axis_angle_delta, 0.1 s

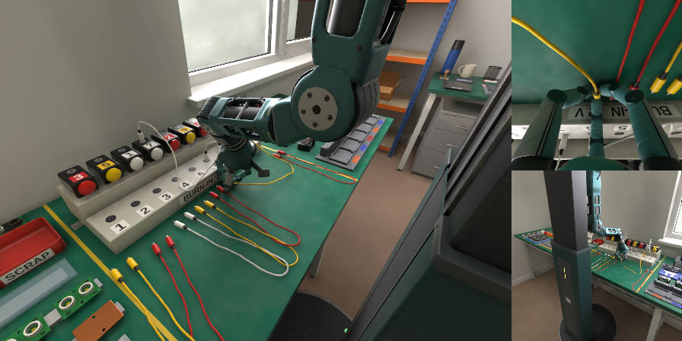R 366 -86 18, 30 -1 -95, 50 85 15, 15, tips 0 -14 153, 12 7 153, -16 9 152. Base. Camera -12 304 442, 48 -66 -58, -80 -60 2

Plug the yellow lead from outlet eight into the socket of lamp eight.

position: 0.2 0.0 0.0; rotation: 0.07 -1.00 -0.01 1.0; gripper: 0.0; thumb: 0.0 0.2 -0.2; index: -0.4 -0.2 -0.3; middle: 0.4 -0.3 -0.2
base: 0.0 0.0 0.0
